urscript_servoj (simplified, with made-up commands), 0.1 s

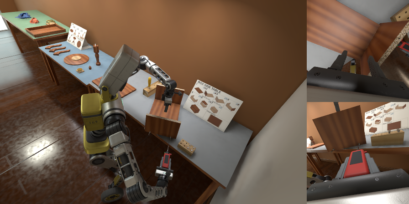R joints 23 70 -79 82 -157 -64 25, 363 -278 757, 49 87 1, 87 -49 0, 42. L joints 113 15 -107 88 -66 82 49, 440 25 963, -3 0 -100, -33 -95 1, 60. Torso joints 347. Base. Camera 17 -752 1780, 28 69 -66, 95 -30 9
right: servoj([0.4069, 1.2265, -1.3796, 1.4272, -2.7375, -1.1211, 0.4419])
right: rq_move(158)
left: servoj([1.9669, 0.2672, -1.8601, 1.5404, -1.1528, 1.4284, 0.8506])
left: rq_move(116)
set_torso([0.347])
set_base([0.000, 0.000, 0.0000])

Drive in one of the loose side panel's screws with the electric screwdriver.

right: servoj([0.4063, 1.2248, -1.3793, 1.4246, -2.7369, -1.1243, 0.4415])
right: rq_move(181)
left: servoj([1.9420, 0.1128, -1.8102, 1.3730, -1.0439, 1.5777, 0.7293])
left: rq_move(112)
set_base([0.000, 0.000, -0.0004])
